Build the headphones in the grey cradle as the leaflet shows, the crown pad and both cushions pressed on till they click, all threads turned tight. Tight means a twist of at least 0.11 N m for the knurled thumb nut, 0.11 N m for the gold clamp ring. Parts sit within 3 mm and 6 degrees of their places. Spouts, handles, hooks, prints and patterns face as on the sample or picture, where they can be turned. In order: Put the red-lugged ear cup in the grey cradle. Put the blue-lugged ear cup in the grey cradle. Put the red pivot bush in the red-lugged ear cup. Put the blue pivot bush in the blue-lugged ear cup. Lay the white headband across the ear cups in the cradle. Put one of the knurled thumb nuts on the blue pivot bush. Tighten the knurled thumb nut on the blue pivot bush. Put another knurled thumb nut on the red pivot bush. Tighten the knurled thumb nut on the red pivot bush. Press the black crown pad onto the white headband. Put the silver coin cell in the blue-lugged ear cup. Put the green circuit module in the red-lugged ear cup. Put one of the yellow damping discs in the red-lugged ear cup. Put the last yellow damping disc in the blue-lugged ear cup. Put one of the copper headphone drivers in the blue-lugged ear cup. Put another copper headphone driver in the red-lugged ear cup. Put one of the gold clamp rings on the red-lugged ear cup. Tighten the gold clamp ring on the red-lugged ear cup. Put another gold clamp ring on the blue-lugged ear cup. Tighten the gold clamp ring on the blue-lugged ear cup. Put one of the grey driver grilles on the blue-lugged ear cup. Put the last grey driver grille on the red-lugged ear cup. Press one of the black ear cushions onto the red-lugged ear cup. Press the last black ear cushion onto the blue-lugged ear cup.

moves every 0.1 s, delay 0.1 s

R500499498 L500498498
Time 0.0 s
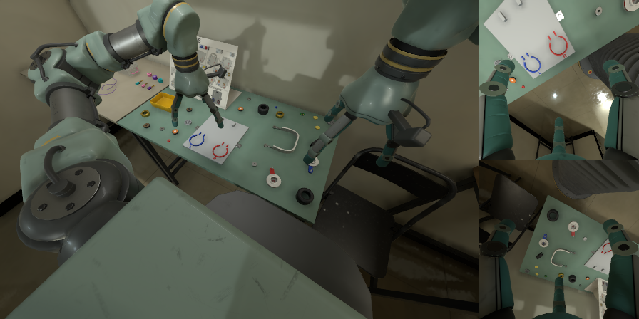C555 R552566304500600500416500554142t500418647i571541647m429541647e609524268 L467588354500600500584500446142t500582647i571459647m429459647e402549338 E533555

hold
hold
hold
L501499499
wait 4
R501499497 L501499497500499500500t500499500i499500500m501500500
R507502493 L508503494500494500500t500491500i492505500m508505500
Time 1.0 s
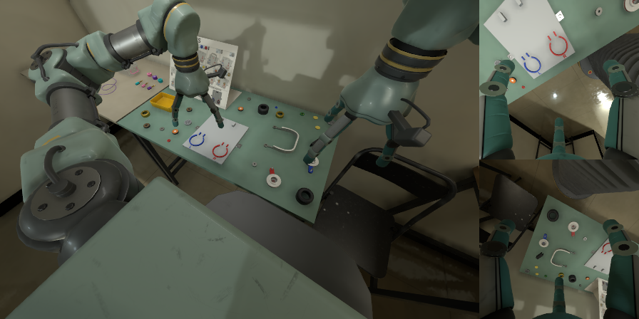C555 R552566304500600500416500554142t500418647i571541647m429541647e609524268 L467588354500600500584500446142t500582647i571459647m429459647e402549338 E533555

R514506486 L518508490501488500500t500488500i490506500m510506500
R527512476 L533516483501482500500t500489500i490506500m510506500
R539517467 L547523477501478500500t500492500i491505500m509505500
R548521459 L557529472500474500500t500494500i490506500m510506500
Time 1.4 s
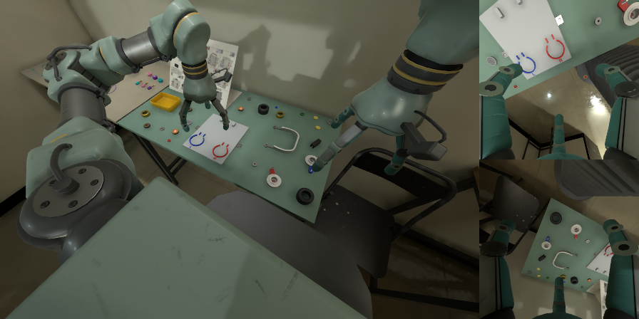C555 R558568300500600500416500554142t500418647i571541647m429541647e614526264 L474592350500600500591500459123t500569647i560465647m440465647e406551340 E533555

R553524455 L563532469500472500500t500495500i490506500m510506500
R554525453 L565533468500470500500t500495500i490505500m510505500
R553526452 L565534467500470499500t500493500i490506500m510506500
R552525452 L564534468500469499500t500492500i490506500m510506500e572529513
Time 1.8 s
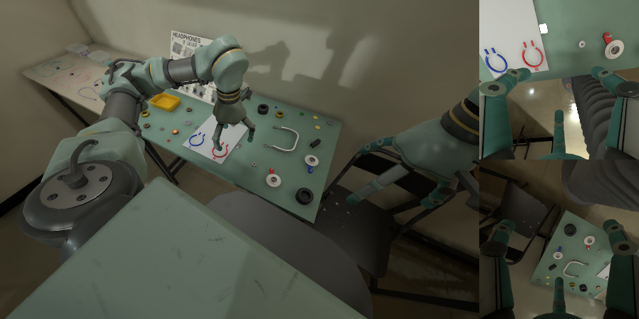C555 R575577285500600500416499554142t500418647i571541647m429541647e627533246 L495603341499600500600501490101t500563647i549472647m451472647e425561350 E533555

R552525451 L564534468500469499500t500492500i490506499m510506499e571526508
R552525451 L563533469500470500500t500492500i490506494m510506494e570520504
R552526450 L561532470500472500500t500491500i490506490m510506490e568519499
R551525449 L552527474500474500500t500491499i489506487m511506487e558514496
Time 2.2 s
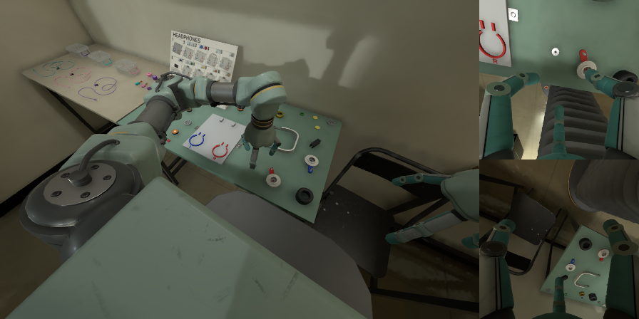C555 R593586269500600500416499554142t500418647i571541647m429541647e637540220 L517615330499600500597501525074t500552647i536479644m464479644e450570354 E533555

R549524449 L541521479501477499500t500489495i491505491m509505491e545509495
R544523450 L527514486500482499500t500488491i497502495m503502495e530507495
R538521454 L516509491500487499500t500488488i498501498m502501498e519506496
R527516462 L507504496t500489491
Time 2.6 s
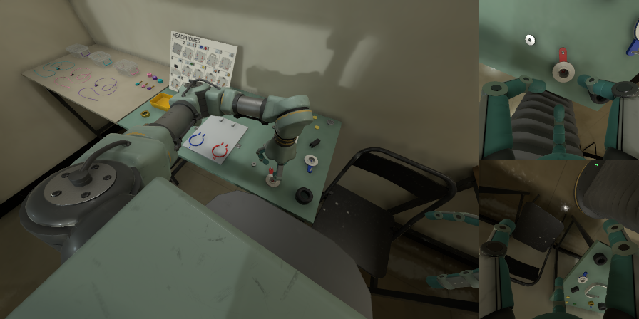C555 R609595253499600500416499554142t500418647i571541647m429541647e637546192 L530623324499600500587501549050t500538640i526485633m473485633e466574353 E533555

R517511472 L502501498t500489497i491505496m509505496
R508505484 Lt500504504i499501500m501501500
R503502493 L499499500t500503501
Lt500501497
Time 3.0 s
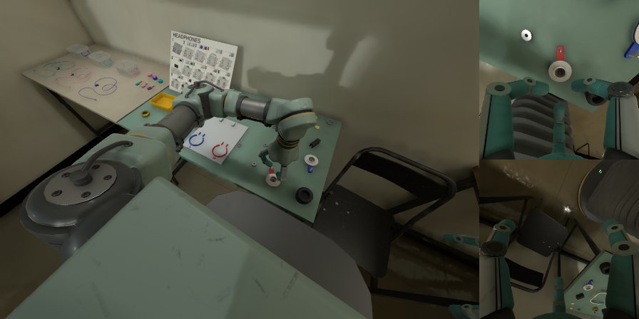C555 R616599244500600500416500554142t500418647i571541647m429541647e633548176 L532623324500600500585500553039t500532637i522487631m478487631e469575352 E533555

Lt500496496i498501500m502501500
Lt500489495i487507493m513507493
R498498499 Lt500499499i501499501m499499501
Lt500501500
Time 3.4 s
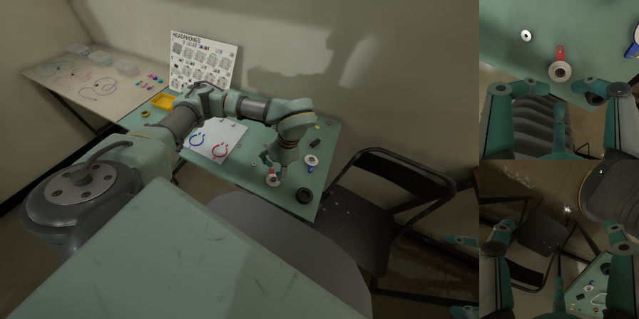C555 R616599243500600500416500554142t500418647i571541647m429541647e633548176 L532624323500600500585500553029t500526632i518490629m482490629e469575352 E533555

hold
Lt500501500i504498501m496498501
hold
hold
R498498500
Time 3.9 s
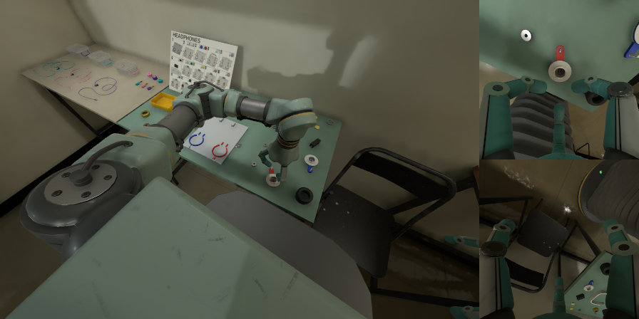C555 R616599243500600500416500554142t500418647i571541647m429541647e633548175 L532623323500600500585500553042t500529633i525486633m475486633e469575352 E533555

R498497500 L498498500
hold
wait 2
L499507499
L499517499
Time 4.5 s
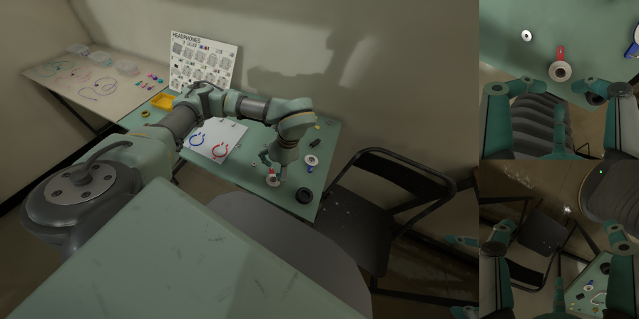C555 R616598243500600500416500554142t500418647i571541647m429541647e633548176 L532623323500600500585500553042t500529633i525486633m475486633e469575352 E533555

L500531499e497515496
L500539499e497517495
L500542499
L499538499
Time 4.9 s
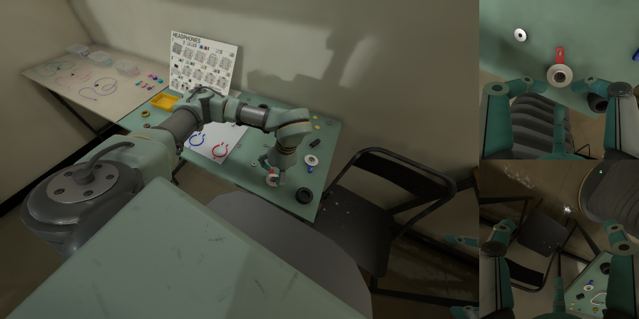C555 R616599243500600500416500554142t500418647i571541647m429541647e633548176 L532632323500600500585500553042t500529633i525486633m475486633e468579351 E533555

L499530499
L499521499e498511496
L499512499e498504499
hold
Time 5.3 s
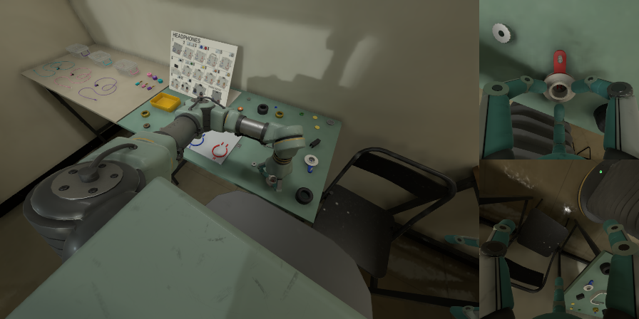C555 R616599243500600500416500554142t500418647i571541647m429541647e633548176 L532644323499600500585501553042t500529633i525486633m475486633e467585349 E533555

hold
hold
L499499500t500495501i497502501m503502501
L499498500t500494501i496502501m504502501
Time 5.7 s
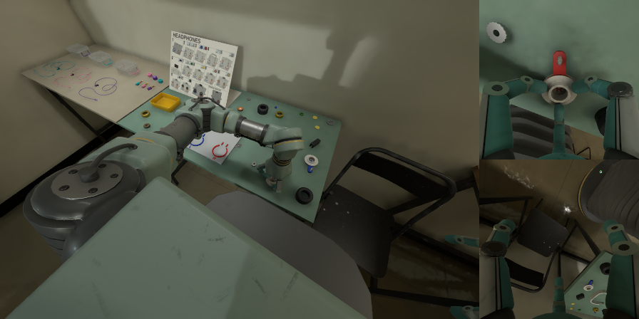C555 R616599243500600500416500554142t500418647i571541647m429541647e633548176 L533645323500600500585500553041t500528632i525486632m475486632e467585349 E533555

Lt500494500
Li496502500m504502500
Lt500503500i495503500m504503500
Lt500503500i500501500m504503500
Lt500499498i497502498m503501498
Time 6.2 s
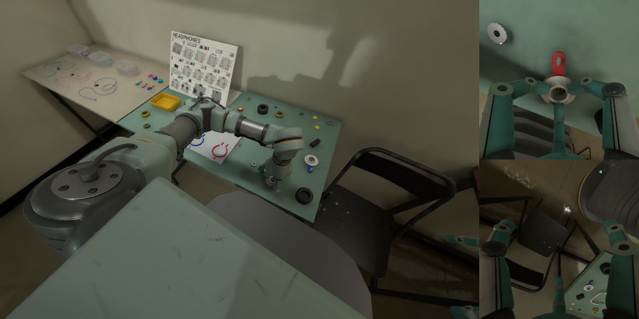C555 R616599243500600500416500554142t500418647i571541647m429541647e633548176 L532645323500600500585500553031t500523633i521488633m480488633e467585349 E533555

L499498500t500493497i492504495m508504495
L499495500t500490495i487507492m512506492
L499489500t500493497i490505494m509505494
L498480500t500495498i492504496m507504496
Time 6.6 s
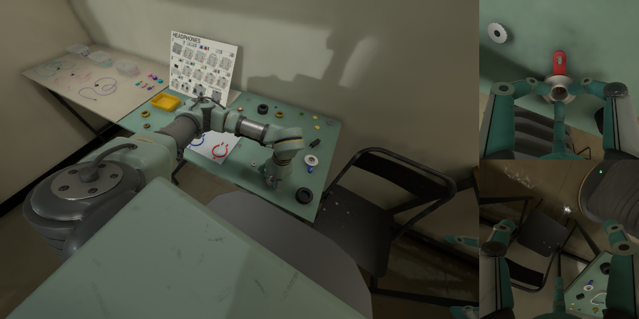C555 R616599243500600500416500554142t500418647i571541647m429541647e633548176 L532644323500600500585500553028t500523632i519489632m482490632e467584349 E533555

L498470500500501499500t500494497i491505495m508504495
L496458501500503499500
L491449504500505500500
L479451512500508500500
